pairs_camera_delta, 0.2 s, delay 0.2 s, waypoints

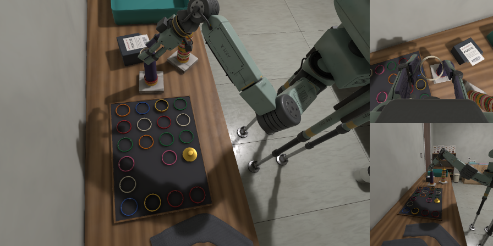R -127 -251 738, -72 24 65, 13 -87 47, 58. Base. Camera 841, 9 -41 -91

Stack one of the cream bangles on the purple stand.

position x=-3 y=-41 z=+22 rotation rx=+0.0 ry=+0.6 rz=+0.8 grip=-2 | base forward=+0 left=+0 turn_left=+0.0
